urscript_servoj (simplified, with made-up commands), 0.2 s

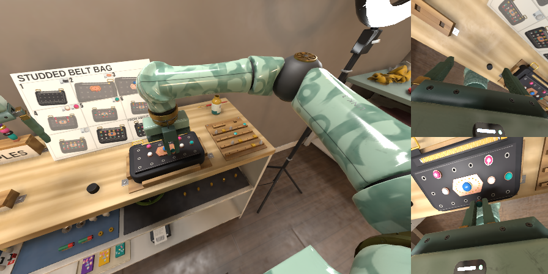R joints 109 19 -94 95 130 -106 109, 499 -46 938, 0 0 -100, -1 -100 0, 14. L joints 104 47 -73 84 143 -139 111, 563 309 1020, 0 0 -100, 35 -94 0, 110. Torso joints 244. Base. Camera 183 -30 1282, 67 -27 -70, -37 -93 0
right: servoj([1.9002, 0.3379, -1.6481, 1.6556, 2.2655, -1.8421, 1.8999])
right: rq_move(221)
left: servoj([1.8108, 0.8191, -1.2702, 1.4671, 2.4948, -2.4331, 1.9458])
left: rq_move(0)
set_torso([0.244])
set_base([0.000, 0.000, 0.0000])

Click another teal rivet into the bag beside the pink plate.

right: servoj([1.8989, 0.3378, -1.6486, 1.6556, 2.2633, -1.8411, 1.8990])
right: rq_move(238)
set_base([0.000, 0.000, 0.0001])
